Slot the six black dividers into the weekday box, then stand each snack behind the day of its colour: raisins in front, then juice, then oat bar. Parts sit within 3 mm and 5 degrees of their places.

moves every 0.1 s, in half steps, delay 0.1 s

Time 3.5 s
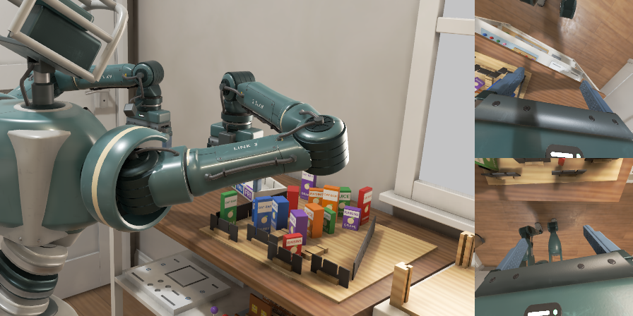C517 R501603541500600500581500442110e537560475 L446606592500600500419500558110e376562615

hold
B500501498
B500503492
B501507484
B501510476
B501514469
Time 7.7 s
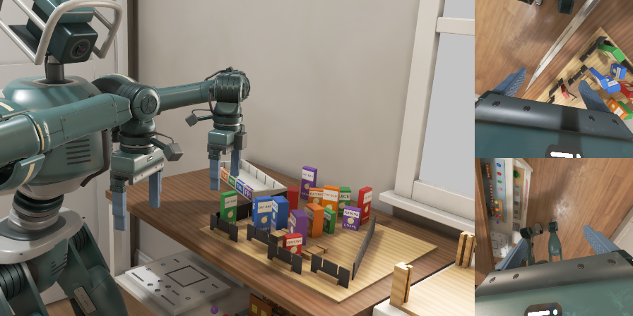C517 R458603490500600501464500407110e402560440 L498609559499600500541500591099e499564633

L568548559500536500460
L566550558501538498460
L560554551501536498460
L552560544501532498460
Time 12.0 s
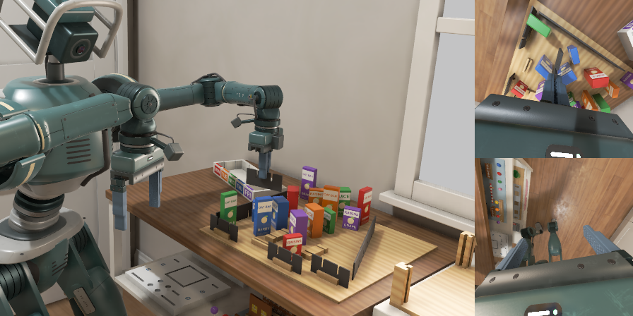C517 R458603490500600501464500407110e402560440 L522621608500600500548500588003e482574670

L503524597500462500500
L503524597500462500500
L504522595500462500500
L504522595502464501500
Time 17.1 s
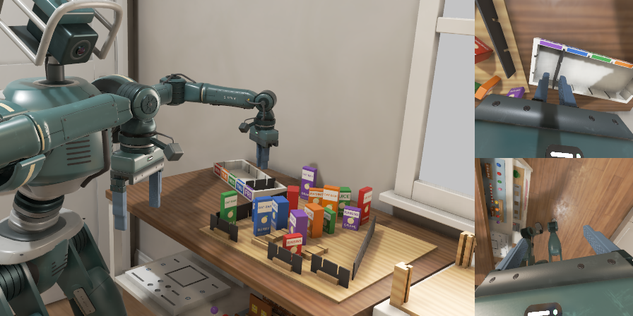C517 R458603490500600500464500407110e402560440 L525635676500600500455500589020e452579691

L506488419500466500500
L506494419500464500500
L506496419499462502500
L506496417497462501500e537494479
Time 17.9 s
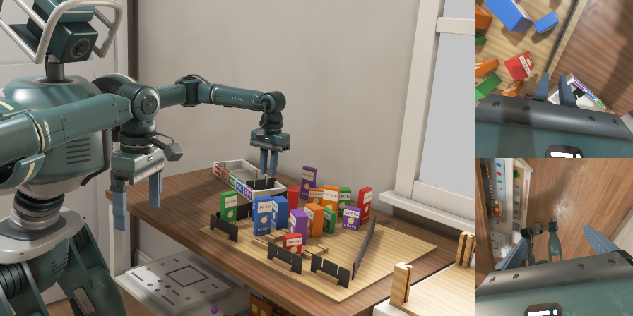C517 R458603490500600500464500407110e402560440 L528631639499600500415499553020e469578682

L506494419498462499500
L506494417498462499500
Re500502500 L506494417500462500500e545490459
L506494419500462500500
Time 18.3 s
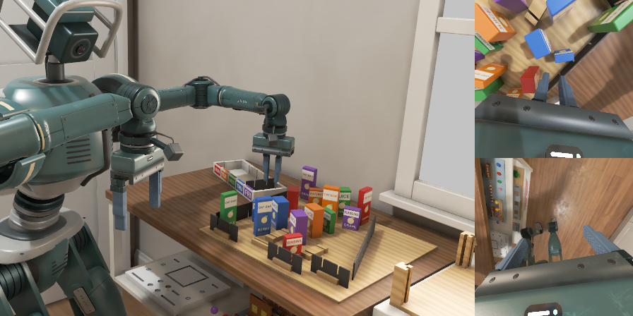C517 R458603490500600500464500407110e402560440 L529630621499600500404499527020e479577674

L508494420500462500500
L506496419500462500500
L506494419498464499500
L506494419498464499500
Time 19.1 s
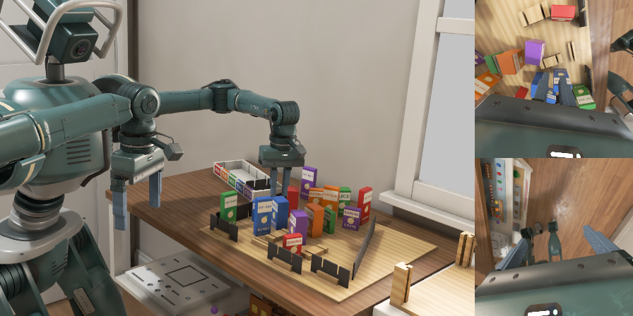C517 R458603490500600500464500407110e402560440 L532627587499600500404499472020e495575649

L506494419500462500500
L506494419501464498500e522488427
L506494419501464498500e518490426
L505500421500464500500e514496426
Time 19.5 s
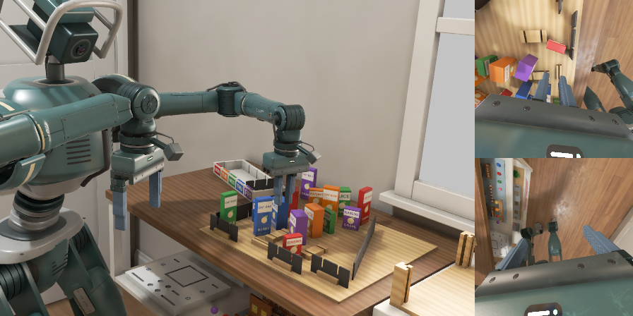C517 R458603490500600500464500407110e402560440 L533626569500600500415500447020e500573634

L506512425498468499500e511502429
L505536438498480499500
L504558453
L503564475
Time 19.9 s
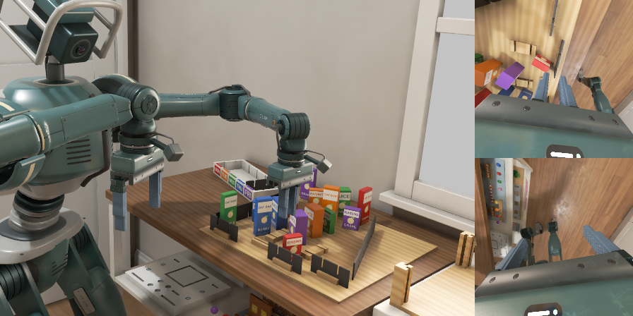C517 R458603490500600501464500407110e402560440 L534631555499600500427499432020e501576621

L501552492
L500528500
hold
hold
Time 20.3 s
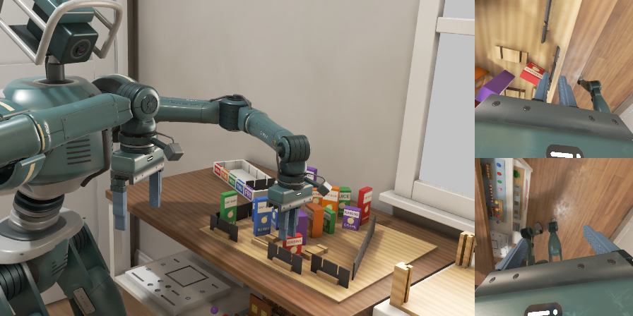C517 R458603490500600500464500407110e402560440 L534640552499600500427499432020e501580619

hold
hold
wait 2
L503516499
L503532499
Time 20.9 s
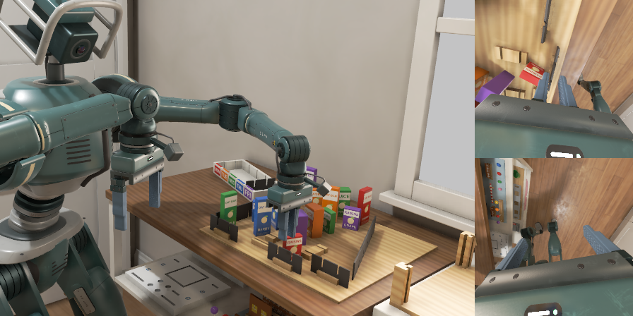C517 R458603490500600500464500407110e402560440 L535640552500600500427499432020e501580620

L502542501
L502540501
L500538500
L501532498
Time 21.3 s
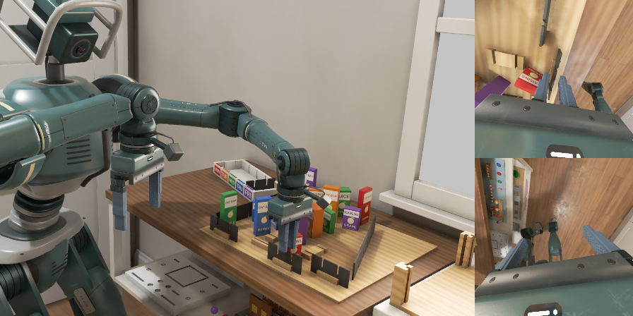C517 R458603490500600500464500407110e402560440 L535649552499600500427499432020e501584619

L501518498
hold
hold
L500500500500500500480
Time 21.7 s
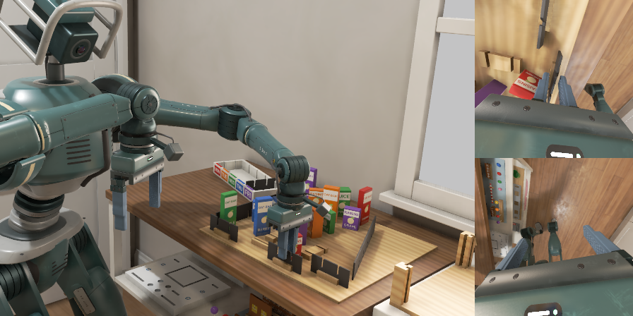C517 R458603490500600500464500407110e402560440 L535652552499600500427499432020e501585618

hold
hold
hold
hold
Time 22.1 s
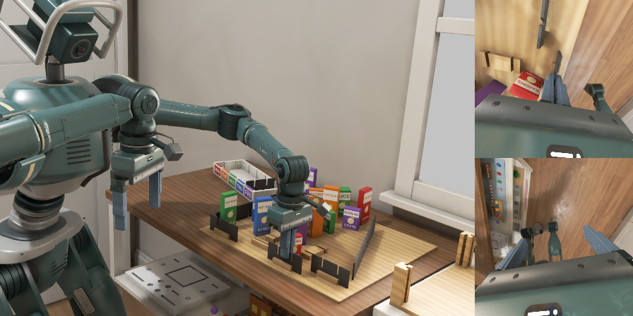C517 R458603490500600500464500407110e402560440 L535652552499600500427499432003e501586618

hold
L500472500
L500442500
L499420502
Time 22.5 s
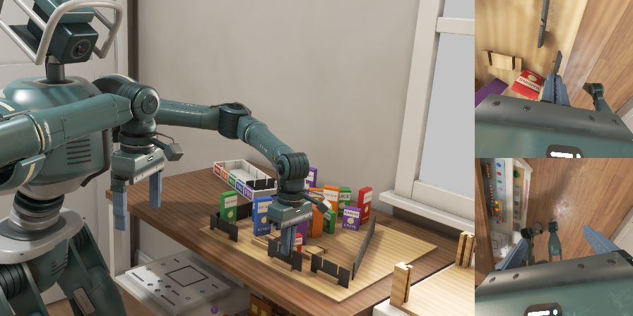C517 R458603490500600500464500407110e402560440 L535646552500600500427499432003e501583619

L500414506
L498410516
L496414528
L495424549500496500500
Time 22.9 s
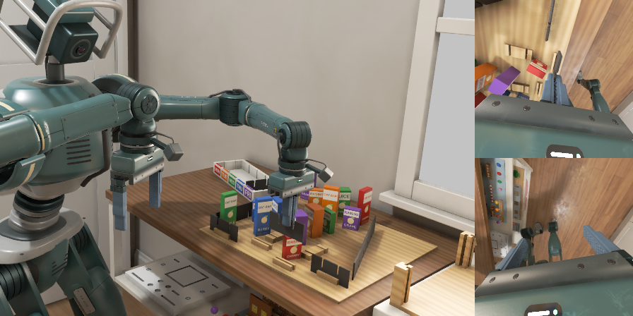C517 R458603490500600501464500407110e402560440 L535627556500600500427499432003e501574623

L493438568500492500500
L491460588500480500500
L489480600502470501500
L488498609501466503500
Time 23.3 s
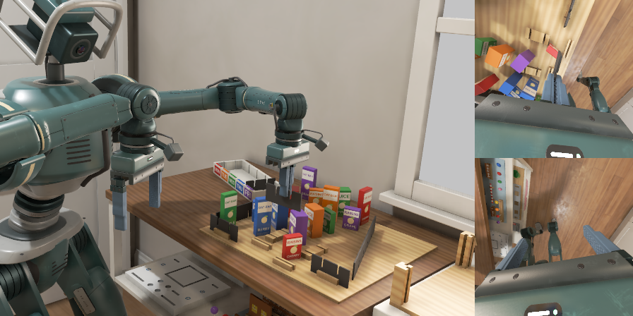C517 R458603490500600501464500407110e402560440 L533618573500600500437500422003e498571639

L488508610499468502500e466504594
L488514610500470500500e458504593
L488516610500470500500
L488516610502470501500
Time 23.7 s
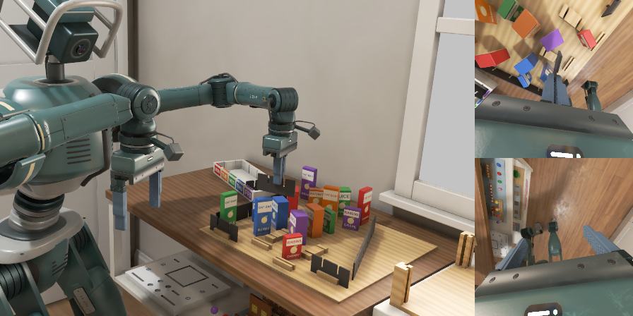C517 R458603490500600501464500407110e402560440 L530620597500600499457499410003e489572660

L489516613502470501500
L489516613502470501500
L488516610500470500500
L488514610500468500500
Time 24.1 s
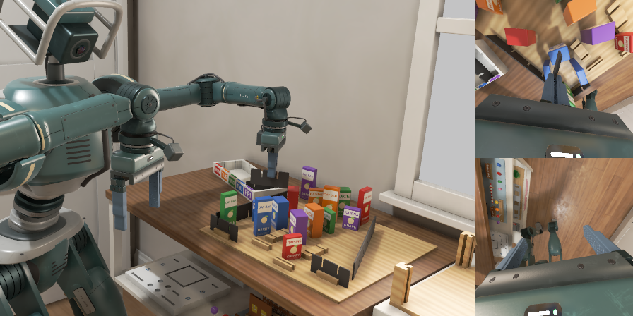C517 R458603490500600501464500407110e402560440 L528623621500600500478500402003e476575676

L488514610500468500500
L488516610502470501500
L488516610502470501500
L490514611500470500500
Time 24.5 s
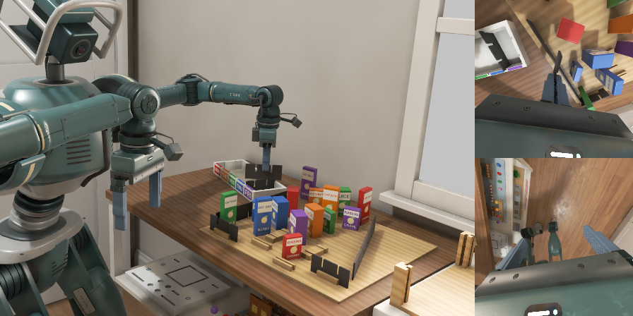C517 R458603490500600501464500407110e402560440 L525627645500600500501500400003e463578686

L490514611500470500500
L487514612500470500500
L488516610500470500500
L488518610502466501500
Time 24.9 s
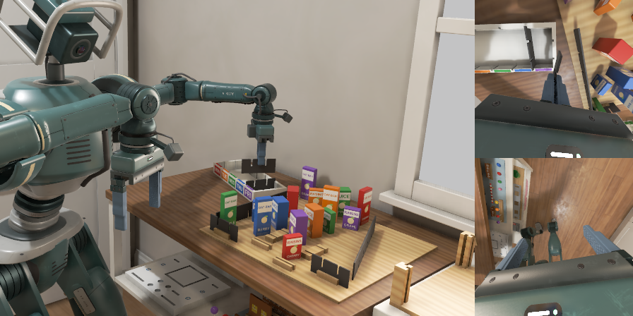C517 R458603490500600501464500407110e402560440 L522630669500600499523499403003e451578691

L489522607502466501500
Re502500501 L489528600500474500500e474508508
L489534590500486500500
L492538563501494498500
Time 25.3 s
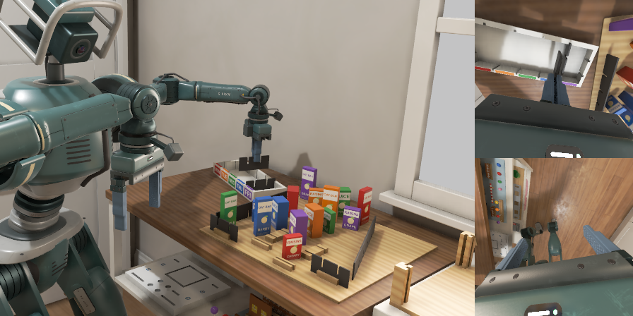C517 R458603490500600501464500407110e402560440 L520635688500600499541499409003e446579693

L495538537
L498524516
hold
hold
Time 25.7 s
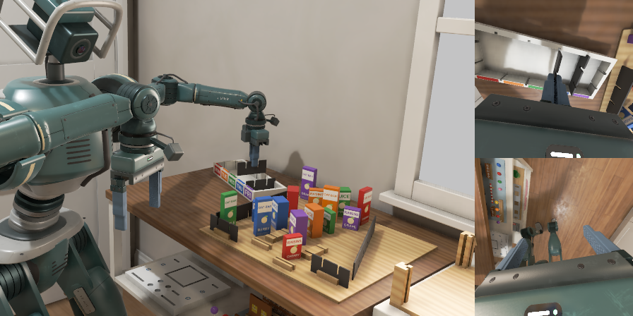C517 R458603490500600500464500407110e402560440 L519641695500600500542500409003e445579693

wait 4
L504508501
L506516502
L504520501
L502516501
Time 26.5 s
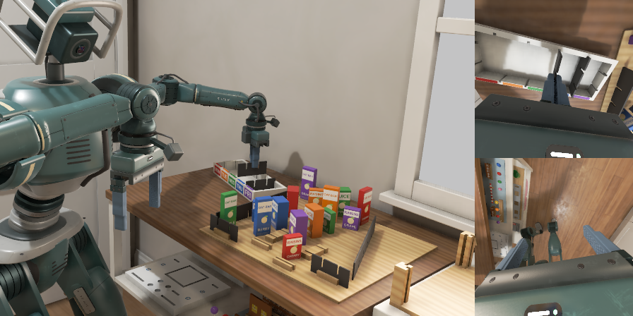C517 R458603490500600500464500407110e402560440 L520643695500600500542500409003e445579693

L500508500
hold
hold
hold
hold
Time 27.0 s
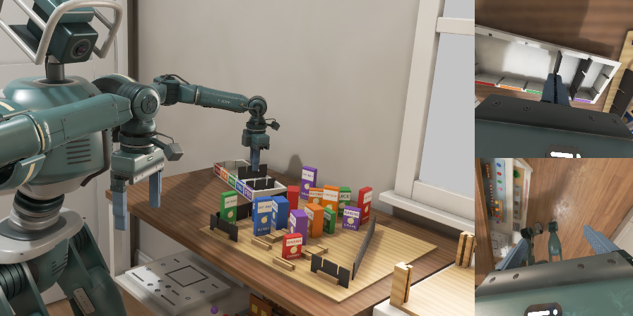C517 R458603490500600500464500407110e402560440 L520645695500600500542500409003e446579693

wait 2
L500518500
L500536500
L500538500
L497530501
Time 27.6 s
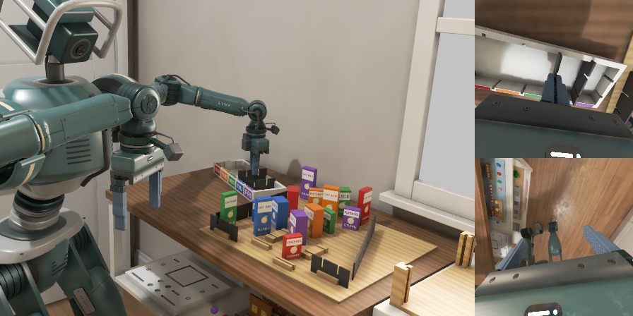C517 R458603490500600500464500407110e402560440 L520649695500600500542500409003e447579693

L498516499
L500506500
hold
hold
L500504500500500500513
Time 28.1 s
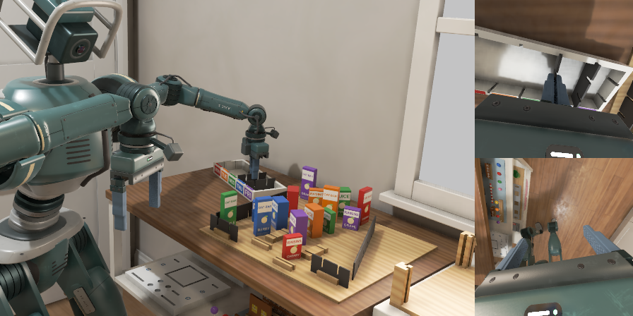C517 R458603490500600501464500407110e402560440 L520652695500600500542499409003e447579693

hold
hold
hold
hold
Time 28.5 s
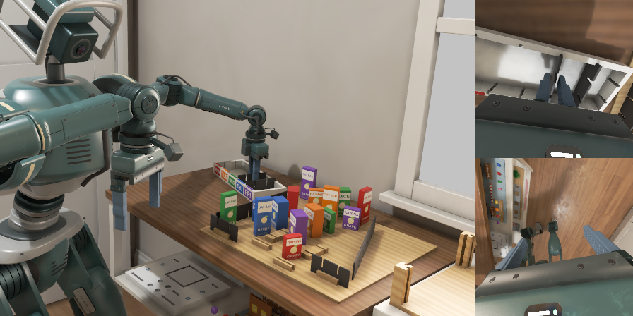C517 R458603490500600501464500407110e402560440 L520653696500600500542499409016e447579693

hold
L498472499
L498444495500500500504
L496430477
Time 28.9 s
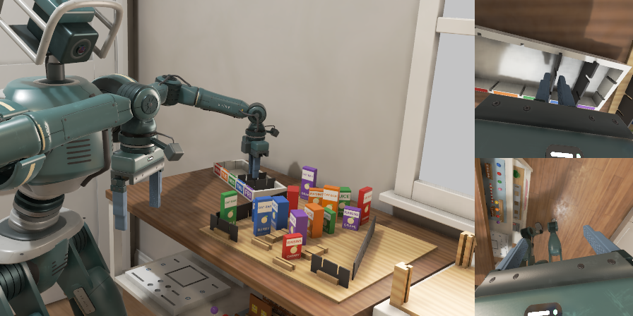C517 R458603490500600500464500407110e402560440 L520647695501600500542500409020e446579693

L490432456500504500500
L486448433500518500500
L479468416500532500500e491504501
L479480405499538502500e498506499
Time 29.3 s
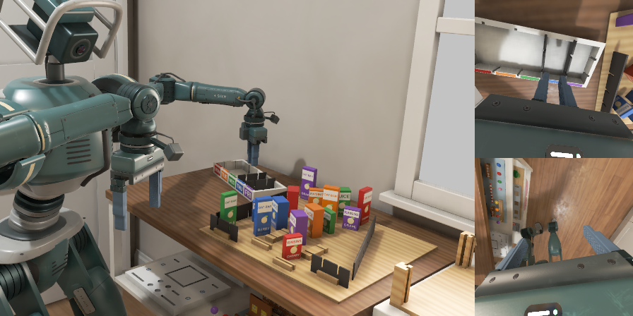C517 R458603490500600500464500407110e402560440 L517636684501600500534500406020e443579694

L478484401499538502500e505504498
L478486401500538500500e510500495
L477486400500538500500e517500495
L478486401499538502500
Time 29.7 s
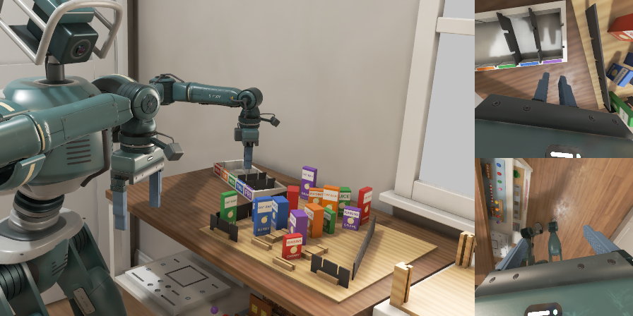C517 R458603490500600500464500407110e402560440 L513633663501600500506500400020e443579694

L479486399499538502500
L477486398499538502500
L477486400500538500500
L477484400498538499500
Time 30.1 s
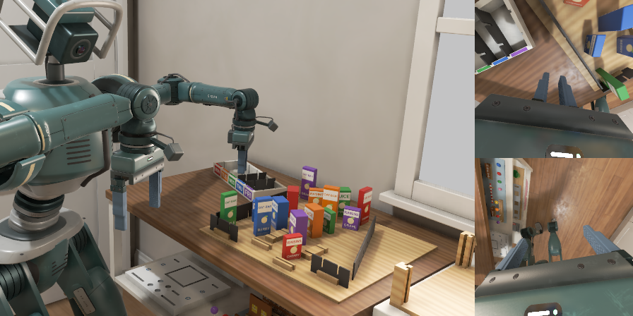C517 R458603490500600500464500407110e402560440 L507629639500600501474501403020e453578690

L478484401497538501500
L478486401499538502500
L478486401500538500500
L477486398500538500500e571484449
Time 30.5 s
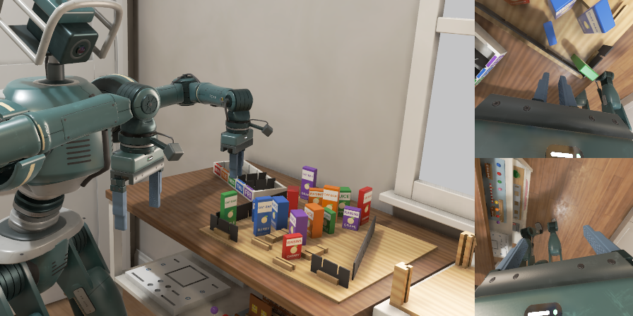C517 R458603490500600500464500407110e402560440 L503626620500600500451500413020e463577686

L477486400499538502500e571478445
L479494405499534502500e569486438
L480506414500528500500e560492439
L486524440498516499500
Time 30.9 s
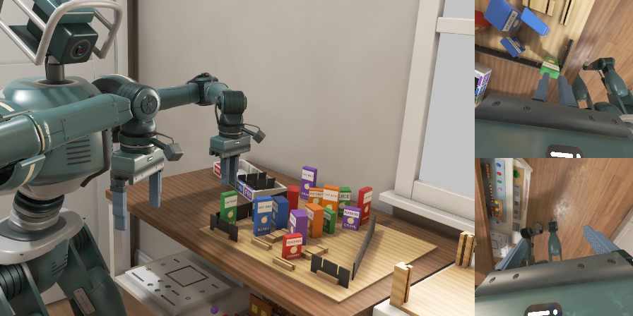C517 R458603490500600500464500407110e402560440 L497625598500600501428500430020e482574670

L493534468
L498526489
hold
hold
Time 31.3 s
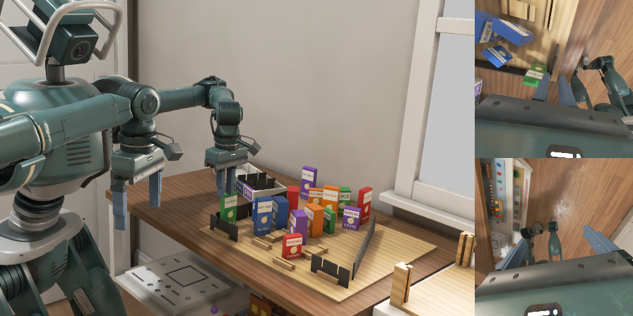C517 R458603490500600501464500407110e402560440 L497630593500600500427500432020e484575667

hold
L500500500
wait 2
L500528500
L500558500
L500578500
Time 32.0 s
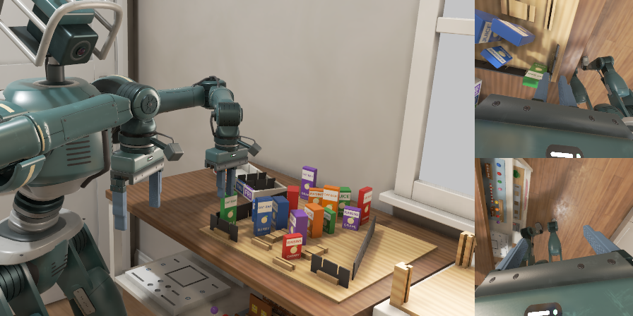C517 R458603490500600501464500407110e402560440 L496634593500600500427500432020e484577667

L500580500
L500570500
L500552500
L500528500
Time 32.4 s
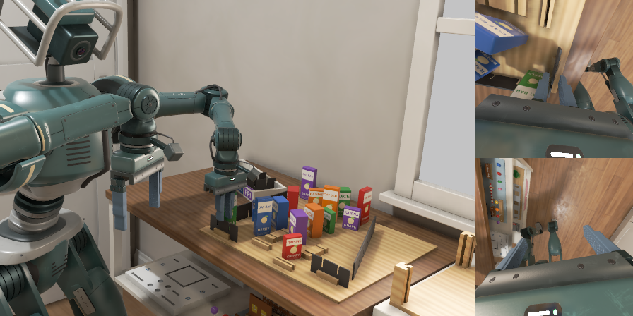C517 R458603490500600500464500407110e402560440 L496649593499600500427500432020e485583666

L500510500
hold
L500500500500502500480
hold
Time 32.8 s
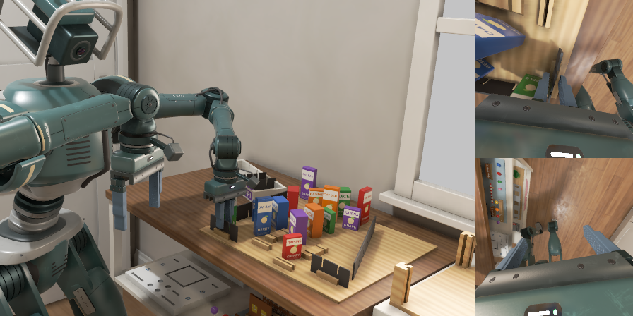C517 R458603490500600501464500407110e402560440 L496652593500600500427500432020e485583666

hold
hold
hold
hold
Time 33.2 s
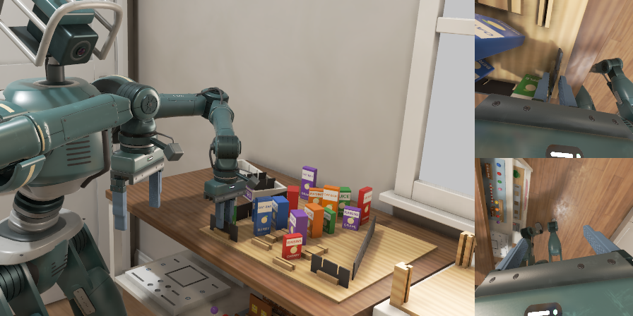C517 R458603490500600501464500407110e402560440 L496652593500600500426500432015e485583666

hold
hold
hold
hold
L500474500
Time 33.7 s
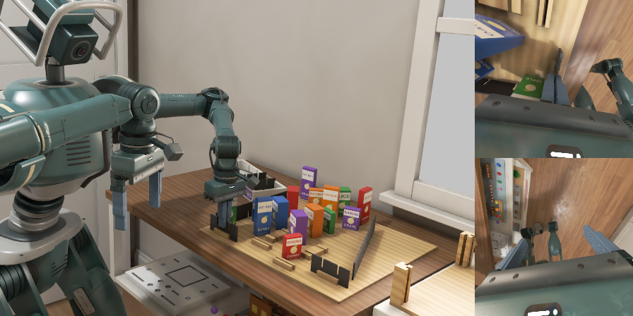C517 R458603490500600501464500407110e402560440 L496652593500600500426500432003e485583666

L500446500
L500424500e499468504
L500416500
L499410502
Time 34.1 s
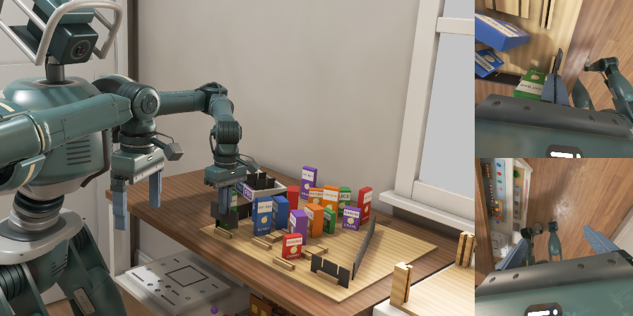C517 R458603490500600500464500407110e402560440 L497637593500600500426500432003e484577667

L499414508
L499418525
L499430544500498500500
L498454571500486500500
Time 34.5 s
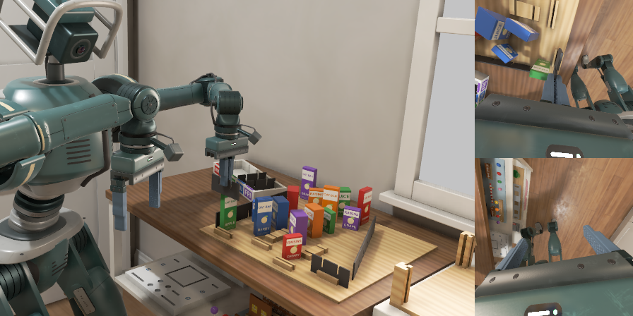C517 R458603490500600501464500407110e402560440 L496620598500600499427500432003e480573671

L498478593502476501500
L498500606502470501500
L497514607500470500500
L497518607500468500500
